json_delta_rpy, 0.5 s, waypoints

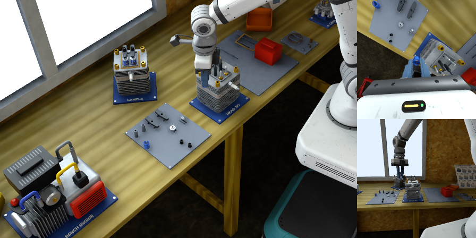R 463 254 177, 0 1 -100, 45 -89 -1, 18. Base. Camera -150 1203 1247, 41 -53 -74, -83 -56 -6

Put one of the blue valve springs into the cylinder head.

{"arm": {"position": {"x": -17.2, "y": -91.7, "z": 32.5}, "rotation": {"roll": -0.2, "pitch": 0.0, "yaw": 12.5}, "grip": 0.13}, "base": {"forward": -0.2, "left": 0.0, "turn_left": 0.0}}
